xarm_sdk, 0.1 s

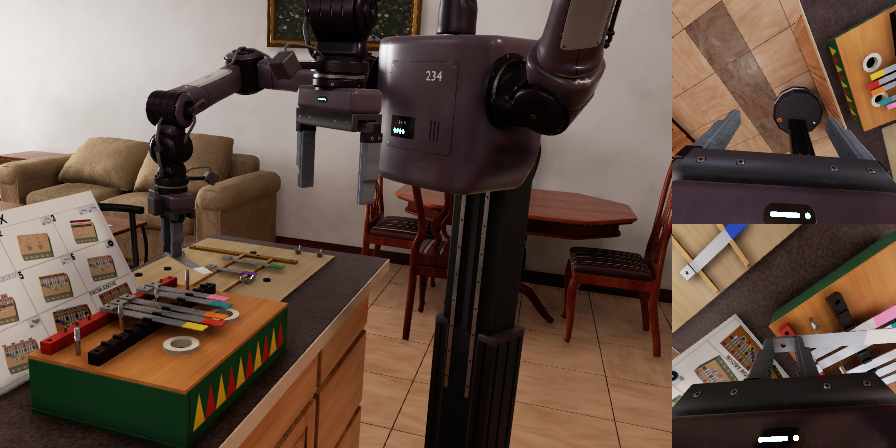R 444 -373 181, 0 -1 -100, -6 100 -1, 26. L 477 185 411, 0 0 -100, 0 -100 0, 110. Base. Camera 961 778 548, -62 -75 -24, -78 63 5
right.set_servo_cartesian([443.8, -373.0, 180.8, -179.7, 0.3, -176.7])
right.set_gripper_position(197)
left.set_servo_cartesian([477.2, 185.5, 410.8, -179.9, 0.1, 0.0])
left.set_gripper_position(850)
base.move(0.0, 0.0, 0.0)

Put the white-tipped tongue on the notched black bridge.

right.set_servo_cartesian([458.4, -363.2, 178.8, -179.7, 0.2, -159.2])
right.set_gripper_position(0)
left.set_servo_cartesian([477.1, 185.5, 411.0, -180.0, 0.0, 0.0])
base.move(-0.1, -0.1, 0.0)
